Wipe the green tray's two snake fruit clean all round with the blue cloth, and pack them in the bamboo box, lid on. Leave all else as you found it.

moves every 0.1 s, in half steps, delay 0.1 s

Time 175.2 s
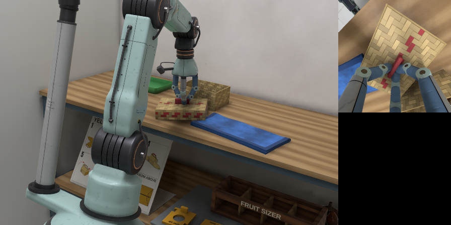C520 R516617610504600497515502599003t500486646i508505644m496505645e485532532

R500436500504498504500m513488489
R500440500502500504500
R500450500502500504500
R500470500
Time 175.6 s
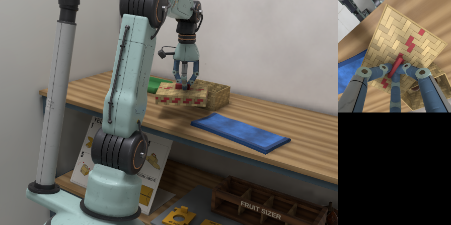C520 R516603610501600499515501599003t500486646i507505644m496505645e484532530

hold
hold
hold
R518500528498512500500
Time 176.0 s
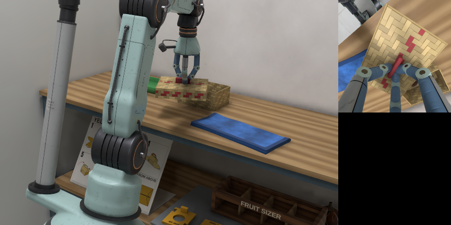C520 R516601610500600500514500599003t500486646i507505644m496505645e484532529

R536500558498522502500m512487490
R547502578496528502500
R549500582496530500500
R551500582498530500500
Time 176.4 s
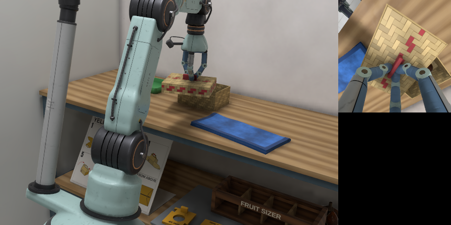C520 R525601625499600497534503594003t500486646i507505644m496505645e492539547

R551500580498532502500
R551500582498532502500
R545502578498528502500
R532514554498520500500
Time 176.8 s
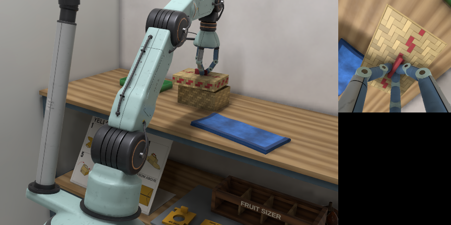C520 R536601643496600495554506584003t500486646i507505644m496505645e502555569

R516524526500510500500
R504526508t500516491m511487490
R500522500
R500514500
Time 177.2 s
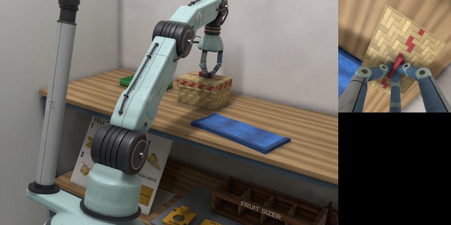C520 R538606646496600495558507581003t500487646i507505644m496505645e504559572

hold
hold
hold
R500516500m510486491
R500532500
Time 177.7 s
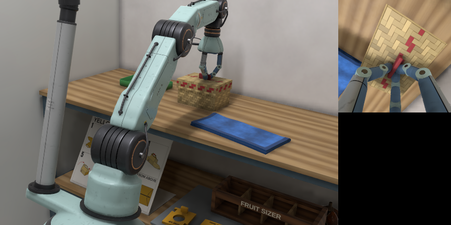C520 R538607646496600495558506581003t500487646i507505644m496505645e504559572

R500532500
R500522500
R500510500
hold
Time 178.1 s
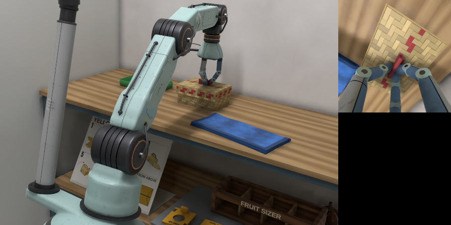C520 R538612646496600495558506581003t500487646i507505644m496505645e504558571

hold
Rt500509496i493496496m505493496
Rt500501500i499500500m501500500
Rt500498500i502501500m498501500
Rt500496500i504502500m496502500
Rt500489500i509505501m485507501
Rt500481500i513507502m476511501
R500506500t500480500i513507502m474511501
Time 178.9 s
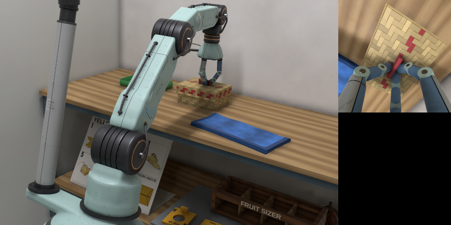C520 R538613646496600495558506581014t500481646i512508644m491508644e504558571

Rt500484500i514506503m476510501
Rt500499501i513506503m481508502
Rt500505501i513506503m486506502
Rt500507501i512506503m490504503
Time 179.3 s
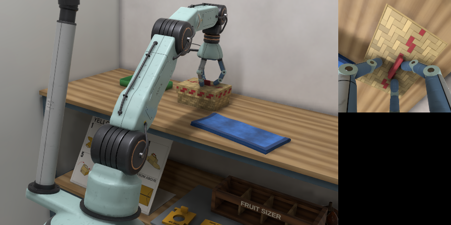C520 R538612646496600496558506581047t500465646i521513645m470517644e503558571

Rt500504500i511505503m494503503
Ri510505503m497502503
Rm499501503
Ri506503503m501500503
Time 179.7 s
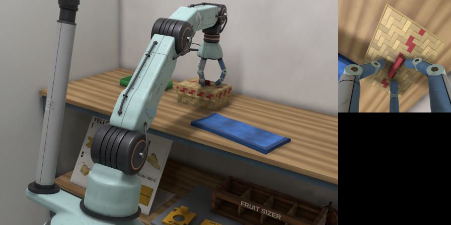C520 R538612646497600496558505581051t500470647i528516646m467518646e503558571

Rm502499503
Ri503502502m503499502
Ri501502502m504498502
Ri500501501m505498501
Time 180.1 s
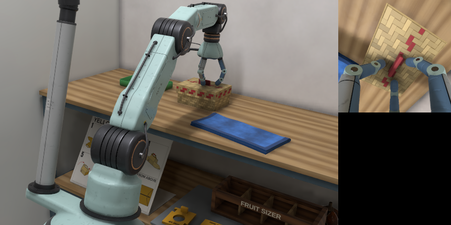C520 R538611646497600496558505581051t500471647i530516648m468517648e503558570

Ri499501501m506497501
R498500502i498500500m507497500
R498470502i497500500m508497500
R494440494i496499499m506497499
R488428480i496498499m502499499
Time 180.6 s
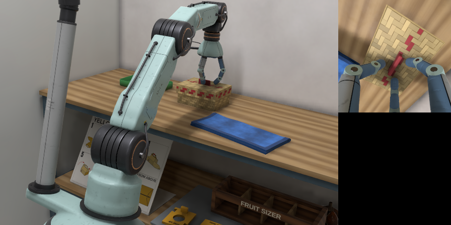C520 R538607646496600495558506581045t500471647i529517648m475515648e503559571

R480438458i497498499m500500499
R466460432m499501499
R459476414i499499499
R455480410
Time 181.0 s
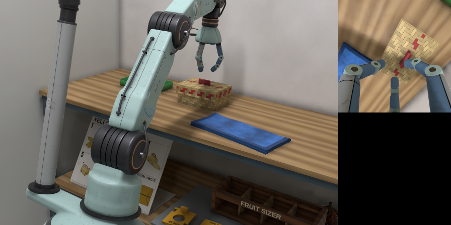C520 R532596635496600496558506581042t500471647i525515647m476514647e497545557

R461482420m499500500
R466486434
R478492456
R490496480
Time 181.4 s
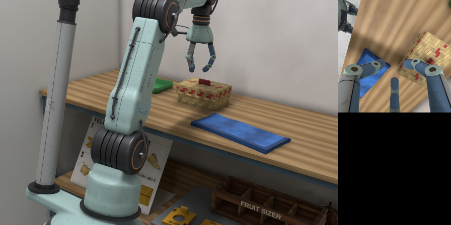C520 R524592618496600496558506581042t500471647i525514647m475514647e490536542

hold
hold
hold
hold
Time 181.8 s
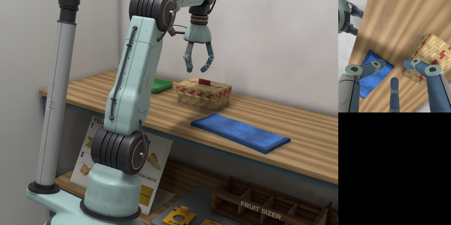C520 R524592617496600495558506581042t500471647i525514647m475514647e490536541

hold
hold
hold
hold
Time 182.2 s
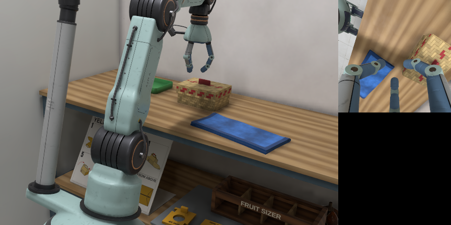C520 R524592617496600495558506581042t500471647i525514647m475514647e490536541

hold
hold
hold
hold
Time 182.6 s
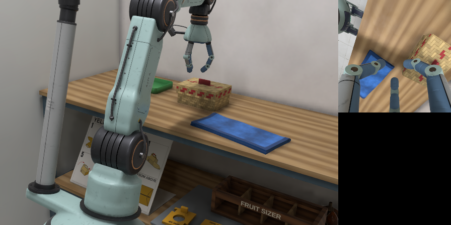C520 R524592617496600495558506581042t500471647i525514647m475514647e490536541

done
